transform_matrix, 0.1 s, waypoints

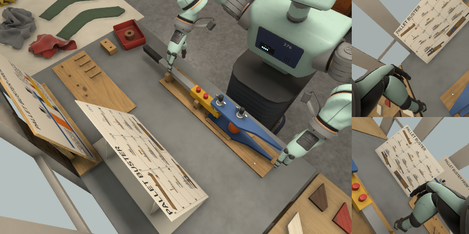R 487 -205 1044, -1 0 -100, 100 9 -1, 44, tips 12 1 104, 13 78 105, 5 36 62. L 533 249 1043, 0 0 -100, -100 8 0, 43, tips 13 -2 105, 13 -77 106, 5 -37 62. Base. Camera 898 192 1669, -35 -35 -87, -69 73 -1
right matrix: -0.091 0.996 -0.007 0.487 0.996 0.091 0.002 -0.205 0.003 -0.007 -1.000 1.044; gripper: 0.044; thumb: 0.012 0.001 0.104; index: 0.013 0.078 0.105; middle: 0.005 0.036 0.062
left matrix: -0.084 -0.996 0.001 0.533 -0.996 0.084 0.003 0.249 -0.003 -0.001 -1.000 1.043; gripper: 0.043; thumb: 0.013 -0.002 0.105; index: 0.013 -0.077 0.106; middle: 0.005 -0.037 0.062
base: 0.000 0.000 0.000

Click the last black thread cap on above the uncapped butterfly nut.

right matrix: -0.090 0.996 -0.007 0.487 0.996 0.091 0.003 -0.206 0.003 -0.007 -1.000 1.043; middle: 0.005 0.037 0.062
left matrix: -0.081 -0.997 -0.002 0.534 -0.997 0.081 0.005 0.250 -0.004 0.003 -1.000 1.043; gripper: 0.044; thumb: 0.013 -0.001 0.105; index: 0.013 -0.078 0.106; middle: 0.005 -0.037 0.063
